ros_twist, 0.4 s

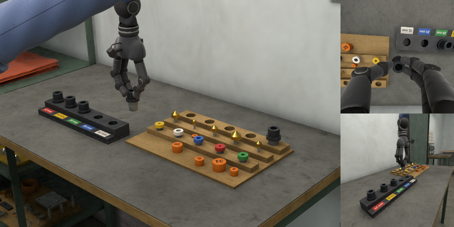R 684 -101 141, 0 4 -100, -11 99 4, 19, tips 0 -21 175, 15 18 177, -15 25 178. Camera -223 -1445 751, 57 72 -39, 78 -63 -4

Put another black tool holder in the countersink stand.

twist: {linear: {x: -0.114, y: 0.174, z: 0.000}, angular: {x: 0.00, y: 0.00, z: 0.00}}
gripper: {position: 0.005}
thumb: {thumb_x: 0.000, thumb_y: 0.000, thumb_z: 0.000}
index: {index_x: 0.000, index_y: 0.000, index_z: 0.000}
middle: {middle_x: 0.000, middle_y: 0.000, middle_z: 0.000}
